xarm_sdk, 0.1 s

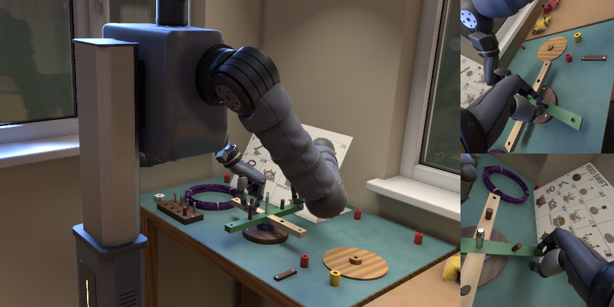R 523 13 83, 0 0 -100, 44 90 0, 9, tips 15 30 124, 15 64 126, 6 43 75, -10 40 66, -21 39 59. L 344 30 106, -1 -3 -100, -76 65 -1, 1, tips 15 -35 124, 16 -57 126, 6 -45 63, -10 -42 56, -22 -41 51. Base. Camera -588 -953 658, 63 73 -28, 76 -64 4
right.set_servo_cartesian([522.9, 12.9, 82.9, -179.9, 0.2, 153.9])
right.set_gripper_position(82)
right.move_thumb(15.1, 29.6, 124.5)
right.move_index(15.0, 64.2, 125.5)
right.move_middle(6.4, 43.4, 74.7)
right.move_ring(-9.8, 40.1, 65.8)
right.move_little(-21.3, 39.0, 59.3)
left.set_servo_cartesian([343.8, 30.3, 105.8, -179.3, -1.3, -130.5])
left.set_gripper_position(9)
left.move_thumb(15.1, -34.7, 124.2)
left.move_index(16.3, -56.5, 125.7)
left.move_middle(6.3, -45.0, 63.0)
left.move_ring(-10.1, -41.9, 56.2)
left.move_little(-21.8, -41.5, 51.1)
base.move(0.0, 0.0, 0.0)

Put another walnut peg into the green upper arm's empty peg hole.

right.set_servo_cartesian([522.7, 12.4, 80.6, -179.9, 0.2, 153.9])
right.set_gripper_position(84)
right.move_thumb(15.3, 29.8, 124.9)
right.move_index(14.6, 64.2, 125.5)
right.move_middle(6.3, 43.3, 74.7)
right.move_ring(-9.8, 40.1, 65.7)
right.move_little(-21.0, 39.0, 59.4)
left.set_servo_cartesian([343.9, 30.2, 101.7, -179.3, -1.3, -130.5])
left.set_gripper_position(0)
left.move_thumb(16.0, -43.9, 121.3)
left.move_index(18.1, -47.2, 122.2)
left.move_ring(-10.6, -41.5, 56.7)
left.move_little(-21.1, -40.6, 51.8)
